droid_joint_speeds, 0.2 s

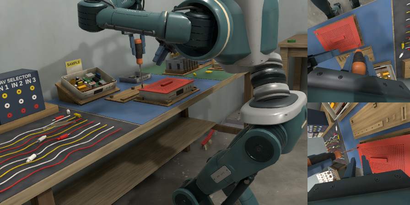R joints 91 46 -90 126 -94 48 -94, 387 -11 146, 17 65 -74, -1 -75 -66, 19. L joints 102 29 -84 104 -76 98 -135, 410 78 202, 0 -1 -100, 52 86 -1, 29. Torso joints 291. Base. Camera -387 975 376, 60 -73 -31, -79 -61 -8

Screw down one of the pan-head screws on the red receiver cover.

[0.00, 0.01, 0.00, 0.00, 0.00, 0.00, 0.00, 0.83, -0.13, 0.00, 0.15, -0.01, -0.07, 0.10, -2.12, 1.00, 0.001, 0.000, 0.000, 0.00]
